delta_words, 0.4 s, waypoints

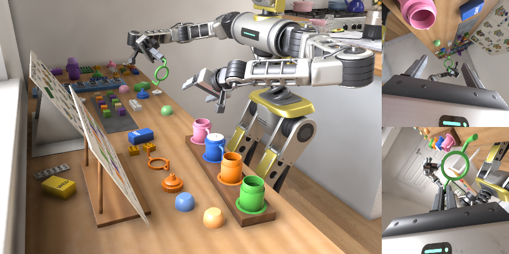R -115 307 1334, 62 21 -76, 34 80 50, 6. L 24 355 1049, -51 50 70, -82 -53 -21, 84. Base. Camera 543, 0 42 91, 100 -1 0

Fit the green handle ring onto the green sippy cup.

R right 24 up 13 near 65 tipnear 11 ccw 2 tipright 6 close 6 L left 40 up 8 away 89 tipaway 21 ccw 6 tipleft 3
